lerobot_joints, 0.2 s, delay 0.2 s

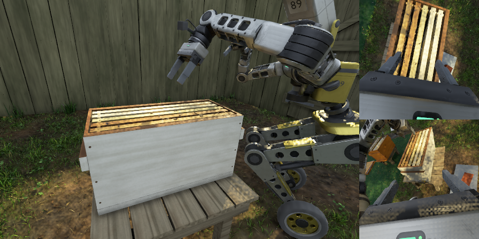R joints 67 25 -21 127 -94 91 26, 361 -27 480, 29 82 -49, 90 -41 -16, 110. L joints 118 66 -100 98 -110 94 72, 505 436 388, 41 39 -82, 71 -71 2, 85. Torso joints 71. Camera 278 977 466, 33 -87 -37, -93 -37 4
{"right_j1.pos": 66.8, "right_j2.pos": 25.5, "right_j3.pos": -21.2, "right_j4.pos": 126.8, "right_j5.pos": -93.6, "right_j6.pos": 91.1, "right_j7.pos": 25.6, "right_grip.pos": 100, "left_j1.pos": 117.6, "left_j2.pos": 66.4, "left_j3.pos": -99.6, "left_j4.pos": 98.0, "left_j5.pos": -110.2, "left_j6.pos": 93.6, "left_j7.pos": 72.3, "left_grip.pos": 77, "t1.pos": 70.6}

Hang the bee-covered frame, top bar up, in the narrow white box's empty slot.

{"done": true}
